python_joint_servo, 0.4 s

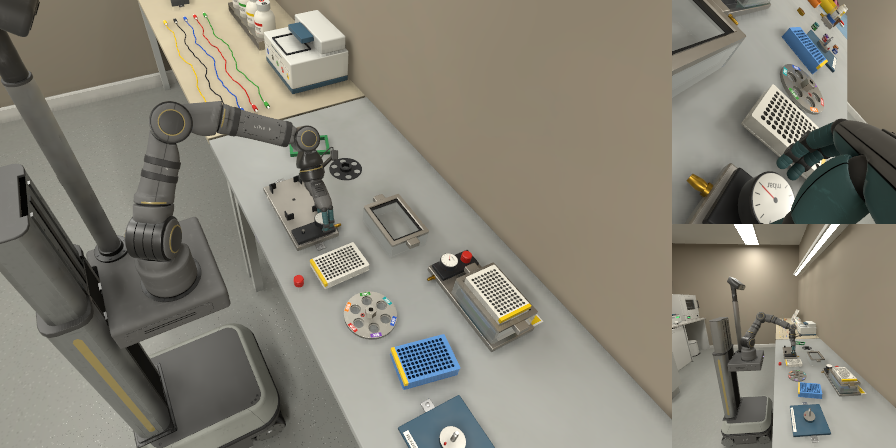R joints -57 37 -64 99 -4 65 96, 468 -49 911, 0 0 -100, -11 -99 0, 53, tips 12 6 105, 17 72 105, 3 72 105. Torso joints 475. Base. Camera 117 -798 1820, 30 59 -75, 89 -45 1
arm.servo_j([-0.996, 0.652, -1.118, 1.731, -0.068, 1.142, 1.671])
arm.gripper.move(0.053)
arm.move_thumb(0.012, 0.006, 0.105)
arm.move_index(0.017, 0.072, 0.105)
arm.move_middle(0.003, 0.072, 0.105)
torso.move(0.475)
base.move(0.000, 0.000, 0.000)

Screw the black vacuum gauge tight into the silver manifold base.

arm.servo_j([-1.214, 0.185, -1.240, 2.139, -0.510, 0.505, 1.143])
arm.move_middle(0.004, 0.072, 0.105)
